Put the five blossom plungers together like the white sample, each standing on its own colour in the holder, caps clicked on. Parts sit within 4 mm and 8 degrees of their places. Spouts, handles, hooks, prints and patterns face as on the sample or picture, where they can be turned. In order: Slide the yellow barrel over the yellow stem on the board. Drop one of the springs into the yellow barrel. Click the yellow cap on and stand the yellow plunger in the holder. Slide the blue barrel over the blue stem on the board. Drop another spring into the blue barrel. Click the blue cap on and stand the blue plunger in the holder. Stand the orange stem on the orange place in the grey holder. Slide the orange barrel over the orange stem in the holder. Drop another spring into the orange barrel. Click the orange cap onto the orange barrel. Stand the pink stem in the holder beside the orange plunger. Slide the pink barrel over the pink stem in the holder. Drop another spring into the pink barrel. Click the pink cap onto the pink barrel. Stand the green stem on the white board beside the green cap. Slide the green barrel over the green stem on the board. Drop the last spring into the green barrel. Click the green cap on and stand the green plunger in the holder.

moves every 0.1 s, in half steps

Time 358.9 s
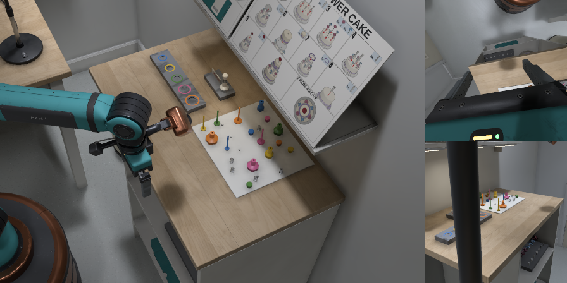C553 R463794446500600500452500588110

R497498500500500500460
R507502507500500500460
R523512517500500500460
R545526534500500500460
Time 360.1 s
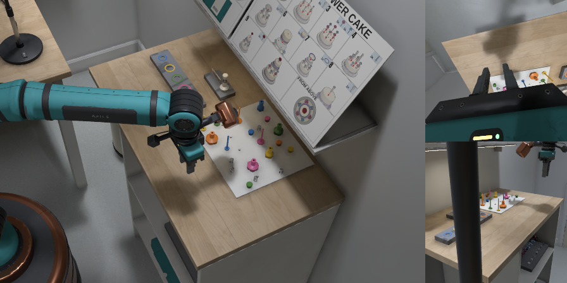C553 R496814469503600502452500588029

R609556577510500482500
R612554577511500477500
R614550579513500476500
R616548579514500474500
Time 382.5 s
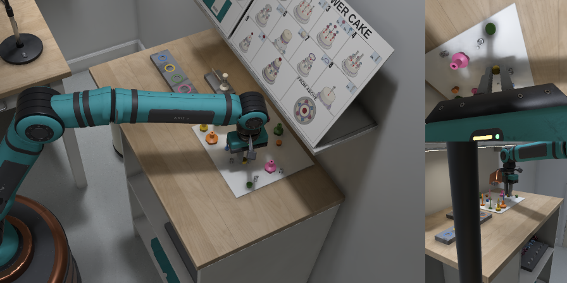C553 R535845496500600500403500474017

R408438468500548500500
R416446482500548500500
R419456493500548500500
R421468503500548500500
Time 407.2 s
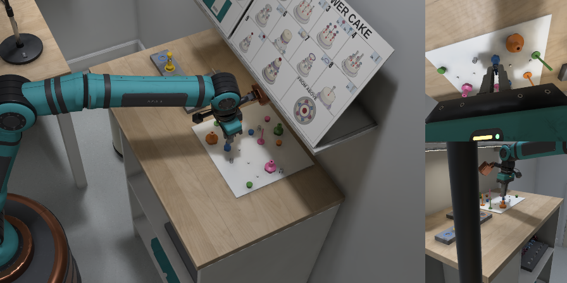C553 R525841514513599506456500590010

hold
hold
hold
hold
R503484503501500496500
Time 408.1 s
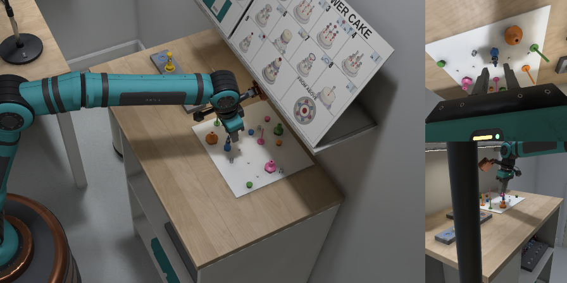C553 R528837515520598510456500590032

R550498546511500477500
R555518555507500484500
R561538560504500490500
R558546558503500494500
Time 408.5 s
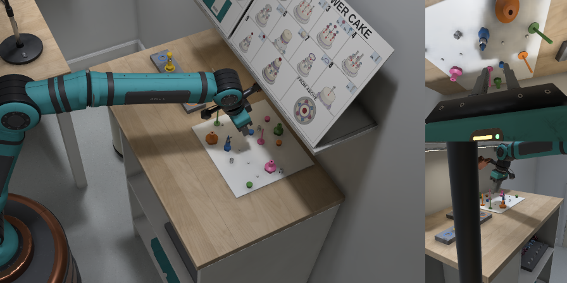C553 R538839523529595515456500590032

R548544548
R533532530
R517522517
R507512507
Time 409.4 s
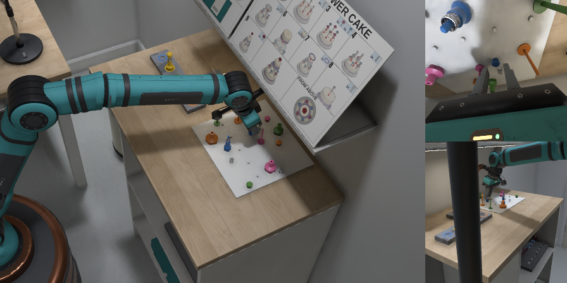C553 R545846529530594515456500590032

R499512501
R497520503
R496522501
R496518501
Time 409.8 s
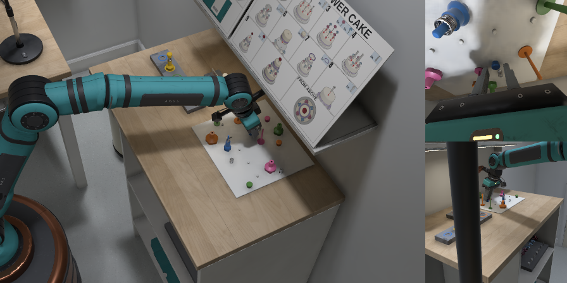C553 R545849529530594515456500590032

hold
hold
hold
hold
R499496501500500500468
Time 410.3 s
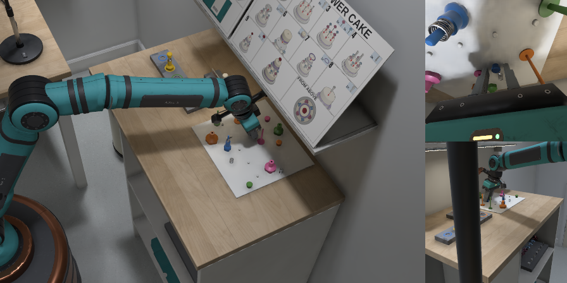C553 R545851529530594515456500590032

hold
hold
hold
R496488499
R493472496
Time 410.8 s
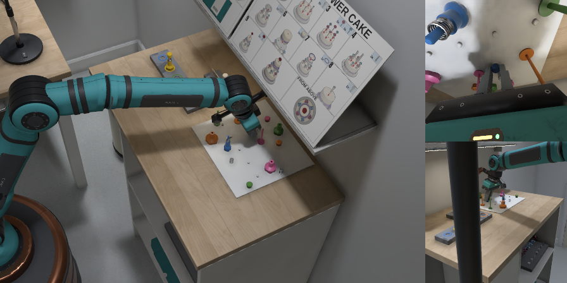C553 R545851530530594515456499590017

R482450487
R462432471
R439422454
R422418440
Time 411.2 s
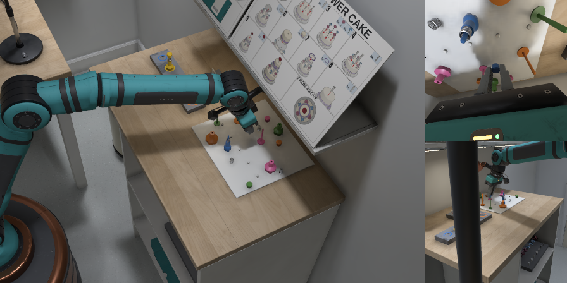C553 R540842526530594515456499590017

R418426435
R425444442
R439464454
R459486471
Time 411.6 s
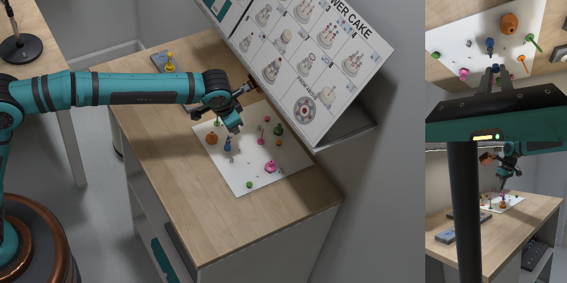C553 R528832516531594516456499590017

R476498482
hold
hold
hold
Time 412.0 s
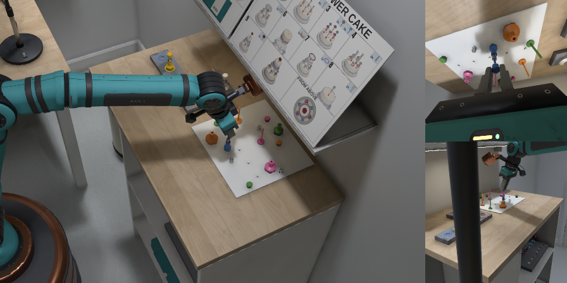C553 R526832514530594515456499590017

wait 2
R496504501
R496512501500500497500
R496518501
R497522500
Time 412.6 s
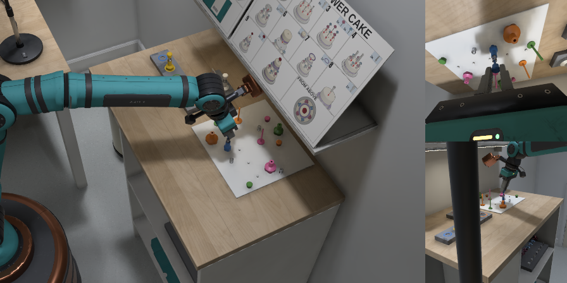C553 R525834514531594515456500590017

R497522500
R499522501
R499520501
R501526501
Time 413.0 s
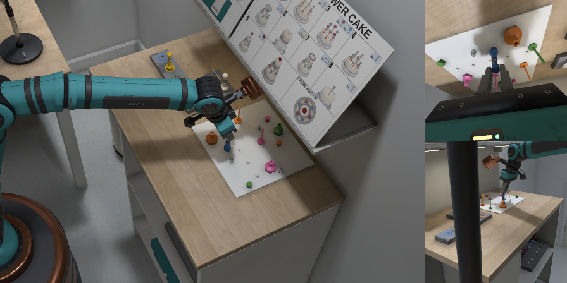C553 R525836514532593516456500590017

R501526501
hold
R500516500
R499508501
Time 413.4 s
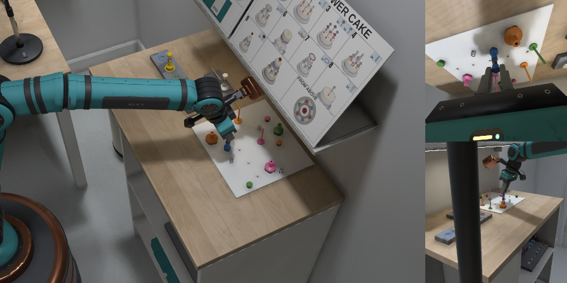C553 R525837514532593516456500590017

R499506501
hold
hold
R497504500
R493486499
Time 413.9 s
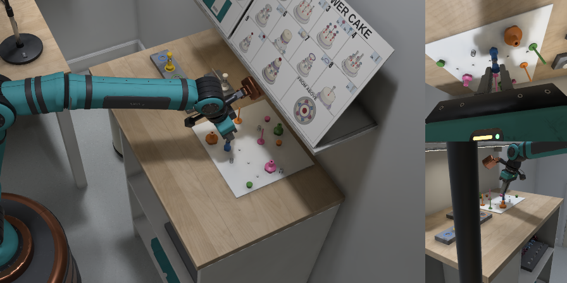C553 R525836514532594515456500590017

R483464497
R452446495
R417436493
R388438499
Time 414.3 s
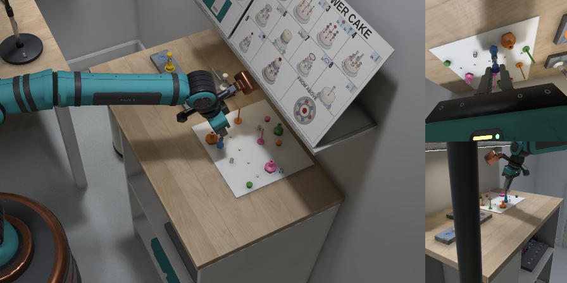C553 R518829513531594515456500590017

R373444509
R370454526
R373460546
R380470567
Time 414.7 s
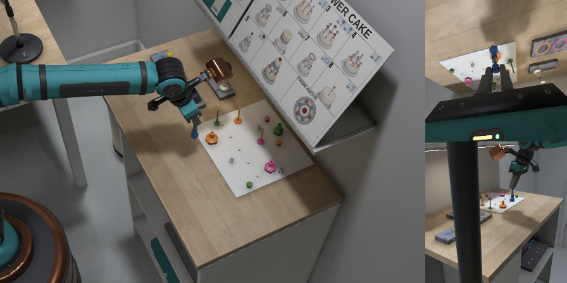C553 R497822518532594515456500590017

R390478585
R400488598500502503500
R409494609
R416498614
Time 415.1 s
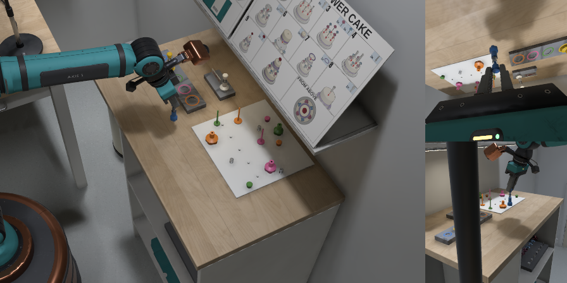C553 R482820534531594514457500590017

R421500619
R424502622
R429502623501500499500
R440504629
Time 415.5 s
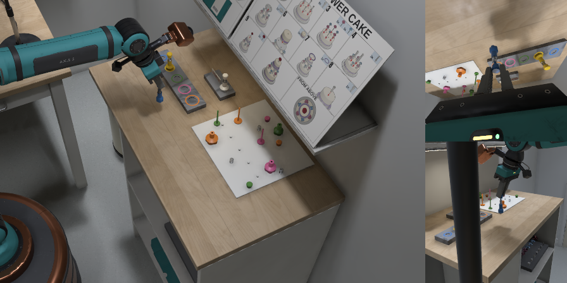C553 R470821554531594514457501590017

R454504632
R470510636501502501500
R484514639501502501500
R495518639
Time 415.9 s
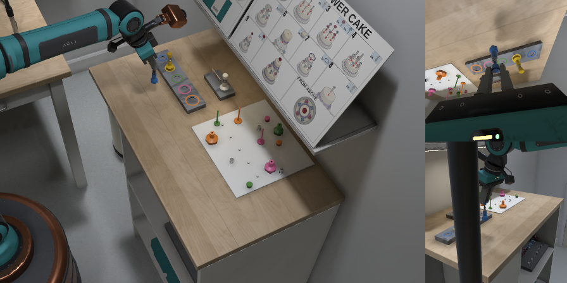C553 R465823576531594514458500591017

R502520640
R508520637
R511522634
R513522617501502499500
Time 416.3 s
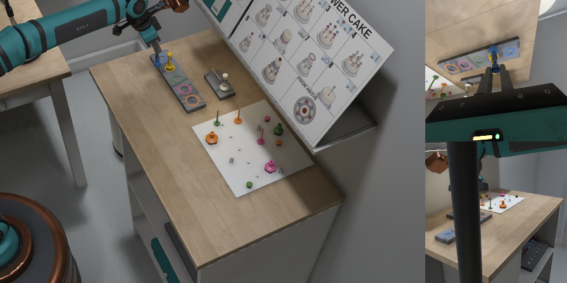C553 R467827598531594514458500591017

R515520596
R515514568
R513508541
R507504521
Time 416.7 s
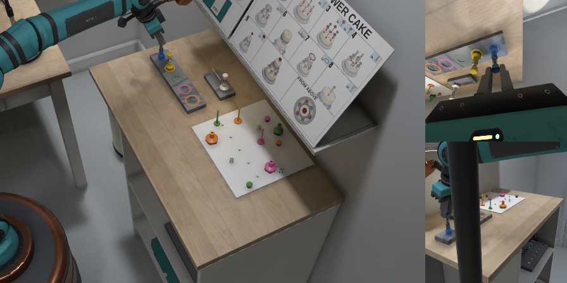C553 R469829609532594514459500591017

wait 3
R500498497
hold
hold
R501502496
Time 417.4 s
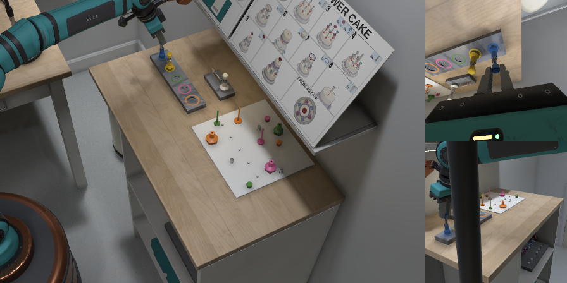C553 R470830610532594514459500591017

R503512494501500501500
R503520494
R501522496
R500516497
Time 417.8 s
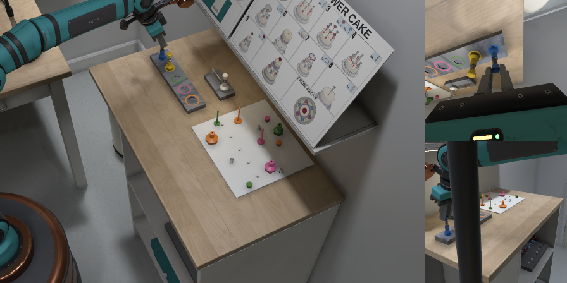C553 R470833610531594515459499591017

hold
R499502496
hold
hold
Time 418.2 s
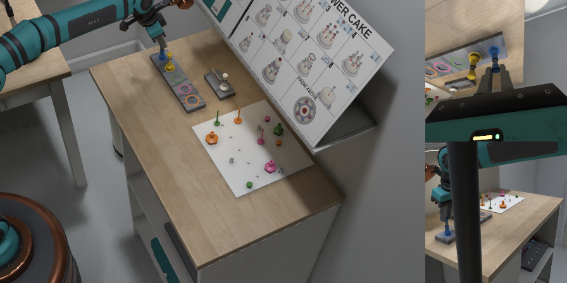C553 R470834610531594515459499591017

hold
R500500497499500501511
hold
hold
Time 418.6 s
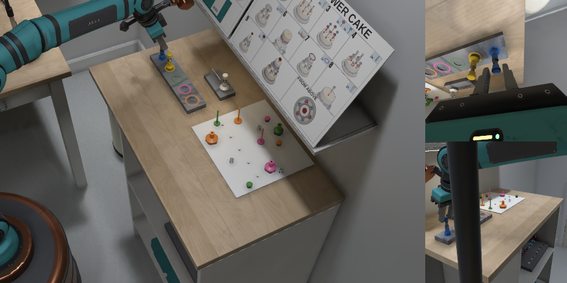C553 R470834610531594514459500591028

hold
R497488494500500500492
R496472487
R494460463
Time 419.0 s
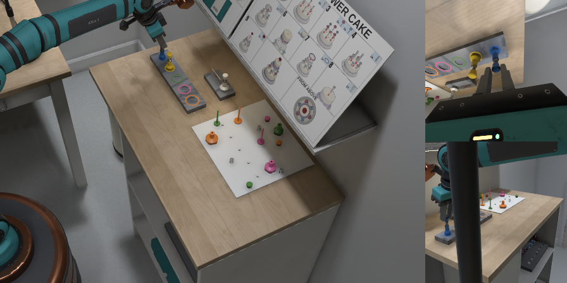C553 R470832609531594514459500591020

R495458428501500499500
R509468397503500497500
R532482380503500494500
R556496378503500494500
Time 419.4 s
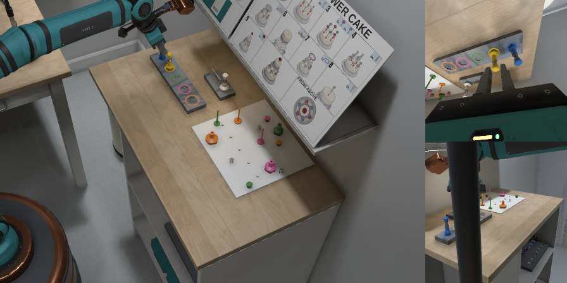C553 R472828593533593515459499591020

R574506382503500494500
R588510388503500494500
R594510393501500493500
R601510400501500493500
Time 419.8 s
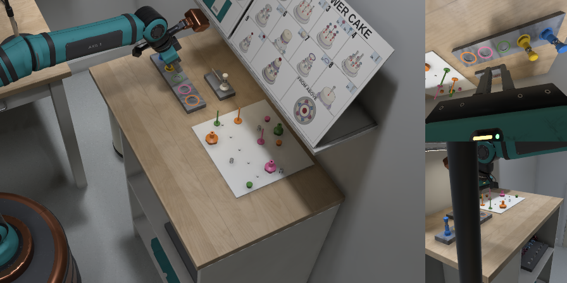C553 R486830576535592517459499591020

R606508405501500493500
R610506409
R614502413501500496500
R617500419501500496500
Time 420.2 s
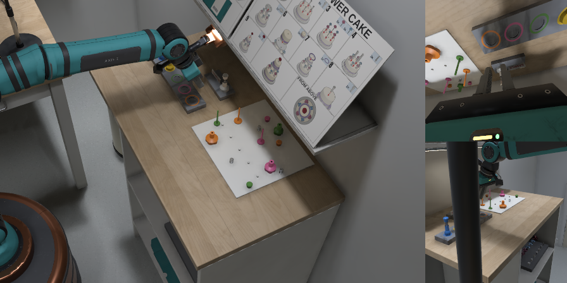C553 R504831561537591518459499591020

R618500420501502496500
R618498423
R618498426
R611500433500500497500
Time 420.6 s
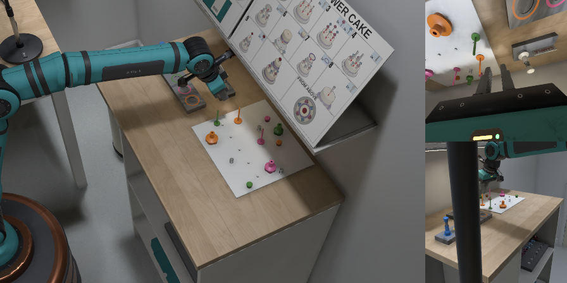C553 R524831549539590518459499591020

R597502441
R570504457
R539506474
R514506489
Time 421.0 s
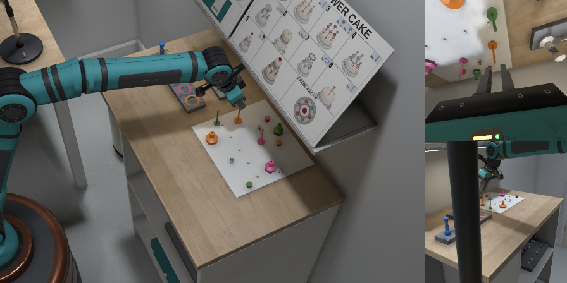C553 R535832542539590519459499591020

hold
hold
R499498501
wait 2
R497506500
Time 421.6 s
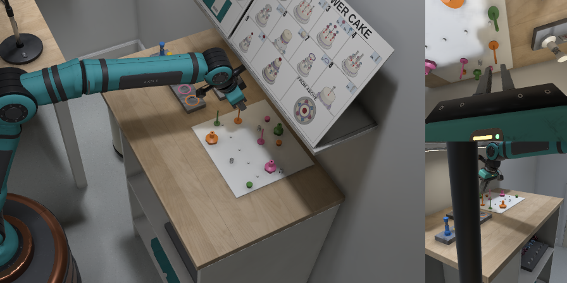C553 R535833542539590518459499591020

R496522501500500497500
R496538501
R497542503
R496536501
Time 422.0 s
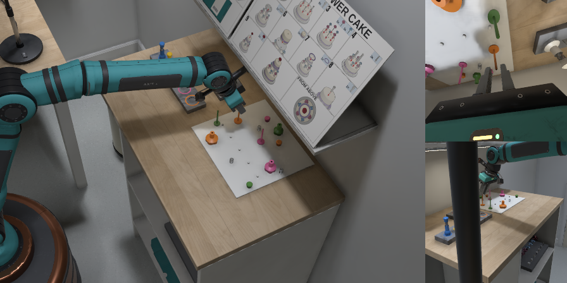C553 R535838542540590518459500591020

R499520501
hold
hold
hold
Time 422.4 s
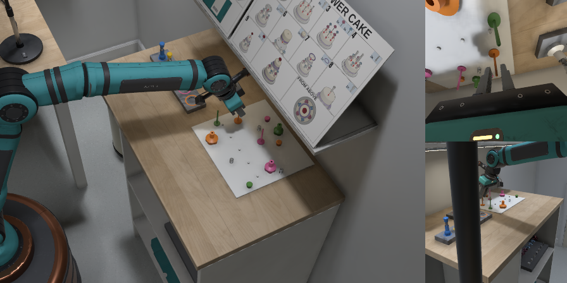C553 R535841542540590518459500591020

hold
R497498500500500500480
hold
hold
hold
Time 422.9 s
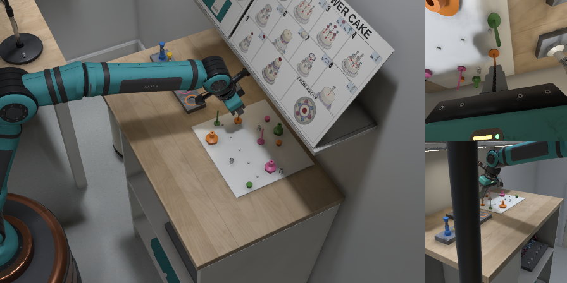C553 R535841542540590518459500591003

R493490501
R486476506
R463468517
R432466531
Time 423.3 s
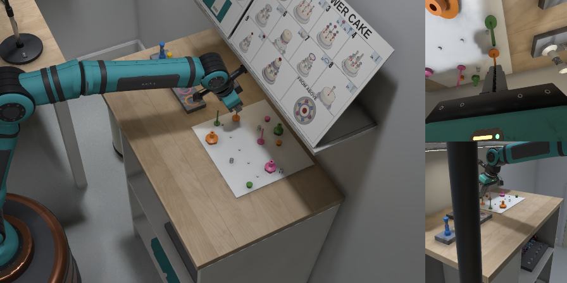C553 R532838544540590518459500591003

R404472546
R384474554
R377480559
R376482560
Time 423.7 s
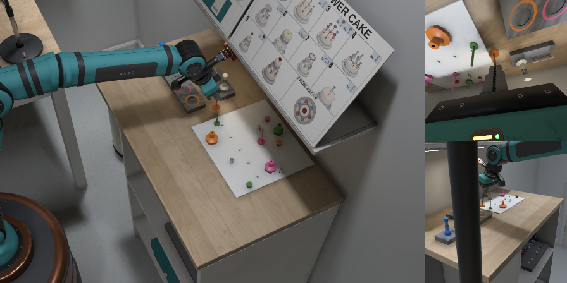C553 R514834552541590518459500591003

R384488554
R401496546
R425504533
R452510523
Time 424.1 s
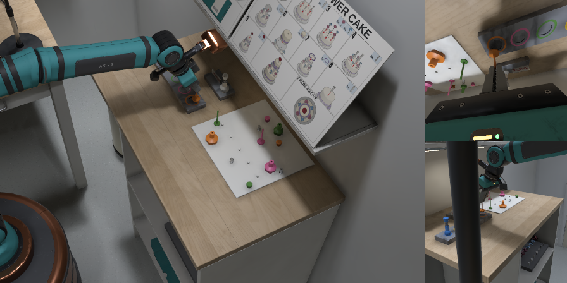C553 R499834560541590518459500591003

R475510511
R487504504
hold
hold
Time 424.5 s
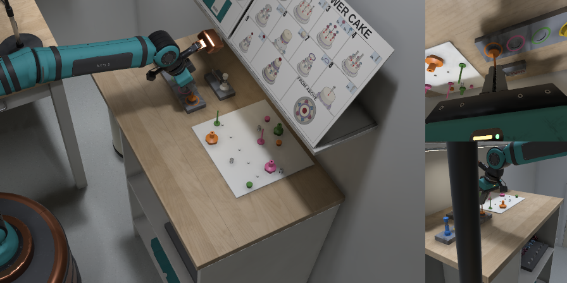C553 R497835561540590518459500591003

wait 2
R499502499
R499510499
R499516499
R499516499
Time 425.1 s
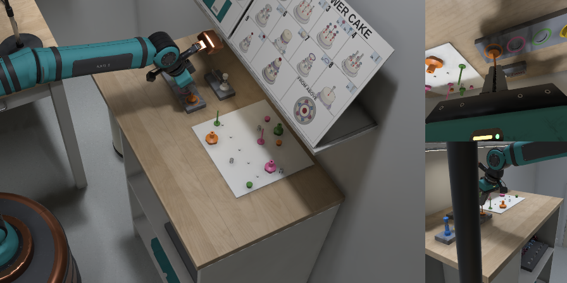C553 R497837561540590518459500591003

R499510499
hold
R499500499
hold
hold
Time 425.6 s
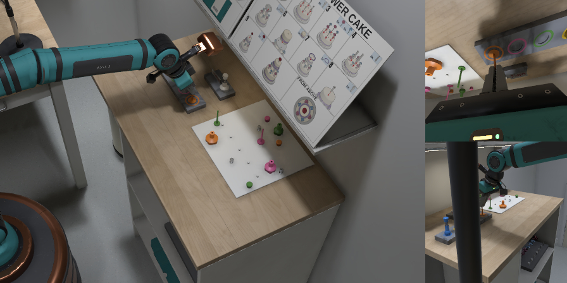C553 R497838561540590518459500591003

R499500499500500500526
hold
hold
hold
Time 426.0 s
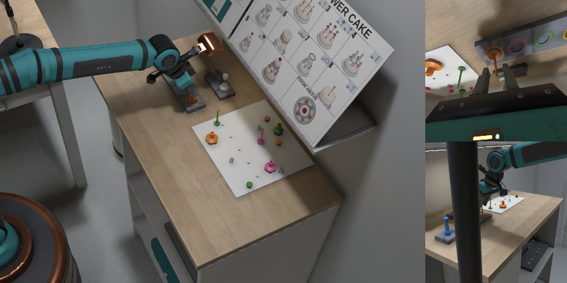C553 R497839561540590518459500591029

R494488500
R489474500
R482456487499500501500
R474442463499500504500
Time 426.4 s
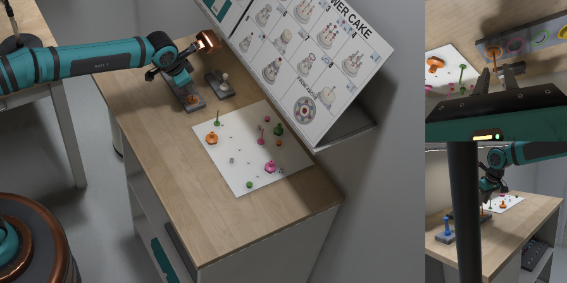C553 R496834560540590518459500591029

R483442432497500506500
R504456405497500509500
R528472387494500514500
R545490381490500521500
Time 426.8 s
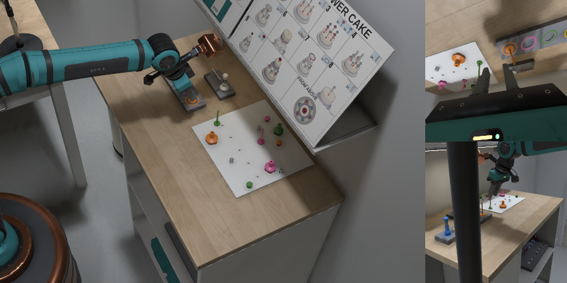C553 R497828545535592516459499591029

R553502387487500527500
R555510399483500534500
R555520413482500538500
R556530426480500540500
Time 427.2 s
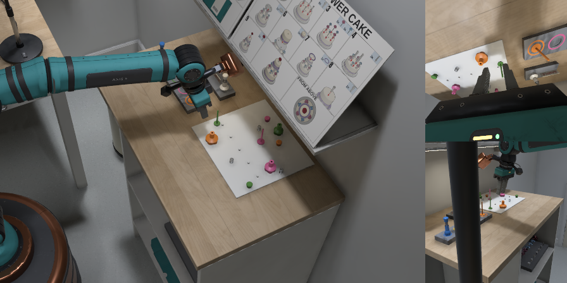C553 R506830529517598508459499591029

R552542439482500535500
R539550455486500528500
R525550469490500518500
R513540484
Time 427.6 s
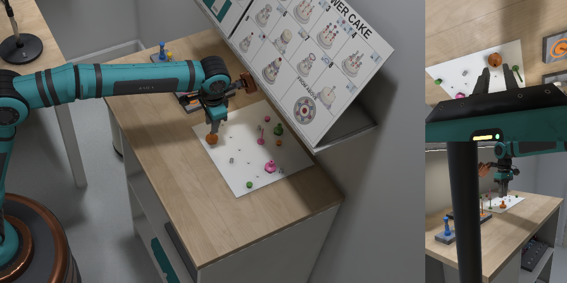C553 R512838522502600501459500591029

R503526494
R499512499499500501500
hold
hold
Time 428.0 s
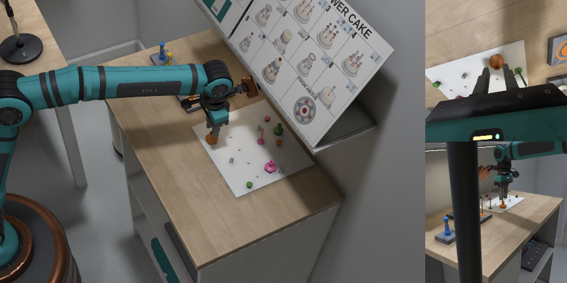C553 R513841521500600500459500591029

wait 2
R499504501
R499518501
R499530501
R499532501
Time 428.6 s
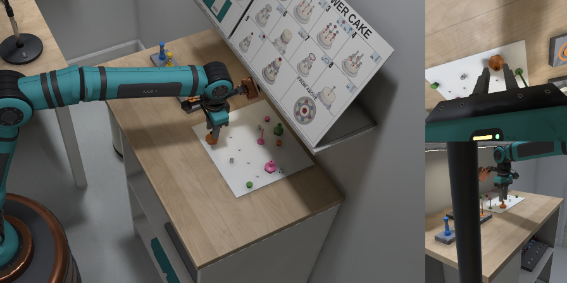C553 R513843521500600500459500591029

R497526500
hold
hold
hold
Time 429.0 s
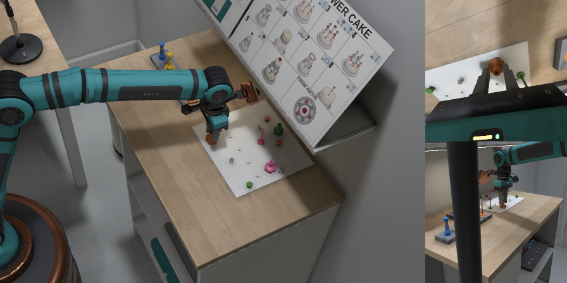C553 R513847521500600500459500591029

hold
R499498501500500500471
hold
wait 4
R496488501
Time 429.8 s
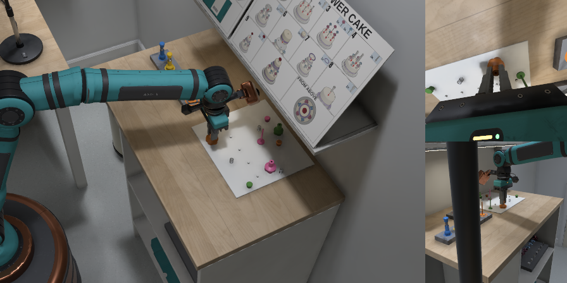C553 R513847521500600500459500591013

R496470501500496500500
R493448513500488500500
R485426533500478500500
R473418558500468500500
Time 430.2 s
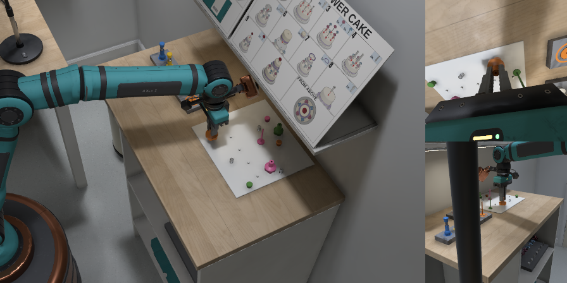C553 R512841523500600500454500589013

R461422582500462500500
R454432598500458500500
R451444609500458500500
R448456615500458500500
